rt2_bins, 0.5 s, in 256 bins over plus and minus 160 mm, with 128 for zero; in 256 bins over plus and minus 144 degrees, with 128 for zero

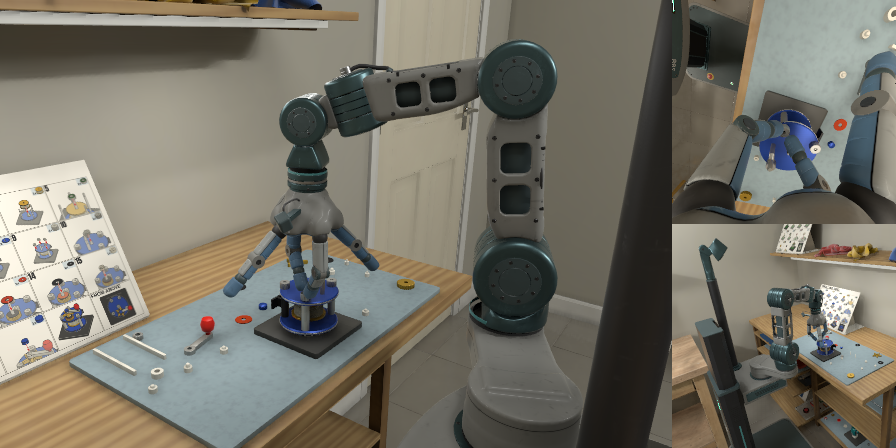R 424 -28 114, 0 0 -100, 90 -44 0, 9, tips 0 -14 158, 123 0 139, 0 14 158, -122 0 140. Base. Camera -105 641 507, 55 -77 -32, -81 -58 2

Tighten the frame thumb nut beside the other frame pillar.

0 128 128 127 128 128 185 255 128 132 128 128 128 128 128 123 128 128 128 128 128 128 128
